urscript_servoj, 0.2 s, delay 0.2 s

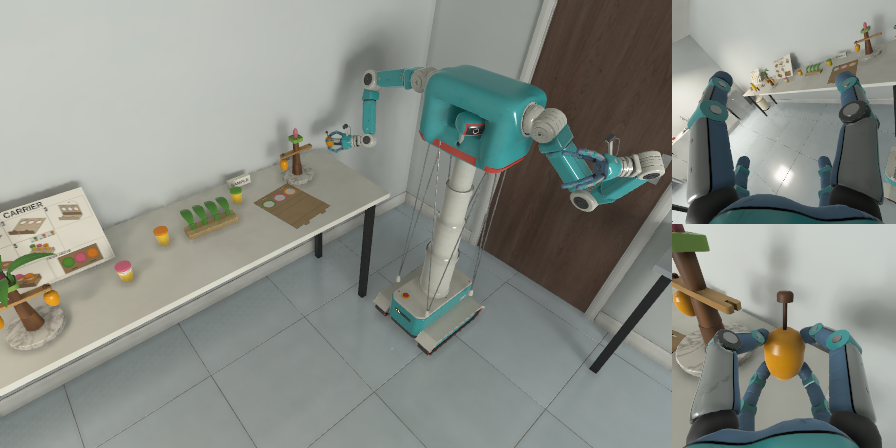R joints 0 78 -69 104 -28 -89 -82, 238 -665 146, 51 -83 -23, -74 -29 -61, 43, tips 0 -29 123, 30 0 123, 0 28 123, -27 0 123. L joints -19 35 80 124 -48 95 -110, 188 468 522, 72 -69 -14, -66 -73 21, 126, tips 0 73 123, 73 0 123, 0 -73 123, -73 0 123. Torso joints 625. Base. Camera 1429 829 1163, -49 -59 -64, -78 63 2
servoj([-0.0065, 1.3609, -1.2110, 1.8077, -0.4840, -1.5505, -1.4287]) # right
rq_move(167) # right
set_thumb([0.000, -0.029, 0.123]) # right
set_index([0.030, 0.000, 0.123]) # right
set_middle([0.000, 0.028, 0.123]) # right
set_ring([-0.027, 0.000, 0.123]) # right
servoj([-0.3319, 0.6145, 1.3929, 2.1672, -0.8401, 1.6546, -1.9280]) # left
rq_move(0) # left
set_thumb([0.000, 0.073, 0.123]) # left
set_index([0.073, 0.000, 0.123]) # left
set_middle([0.000, -0.073, 0.123]) # left
set_ring([-0.073, 0.000, 0.123]) # left
set_torso([0.625])
set_base([0.000, 0.000, 0.0000])

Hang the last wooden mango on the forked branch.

servoj([0.0950, 1.0955, -1.2138, 1.3492, -0.6047, -1.5090, -1.3715]) # right
rq_move(198) # right
set_thumb([0.000, -0.015, 0.117]) # right
set_index([0.009, -0.002, 0.115]) # right
set_middle([0.004, 0.009, 0.115]) # right
set_ring([-0.010, -0.002, 0.116]) # right
servoj([-0.3323, 0.6136, 1.3941, 2.1668, -0.8394, 1.6553, -1.9286]) # left
